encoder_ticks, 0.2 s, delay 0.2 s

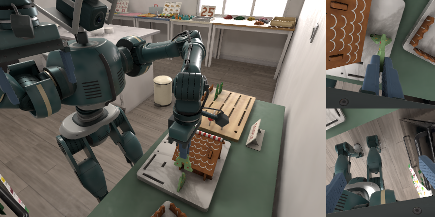R joints 157 55 -106 112 -39 112 -118, 270 -239 393, 0 0 -100, 0 -100 0, 110. L joints 109 2 -103 67 112 -86 72, 507 -33 175, 1 0 -100, 18 -98 0, 6. Torso joints 364. Base. Camera 700 -355 573, -53 64 -55, 77 64 -1
3836,2678,840,3325,1603,3323,703,110,3285,2073,872,2805,3321,1066,2868,6,364,0,0,2048

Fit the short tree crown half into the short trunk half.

3836,2678,840,3325,1603,3323,703,110,3265,2072,847,2820,3311,1104,2874,0,364,0,0,2048
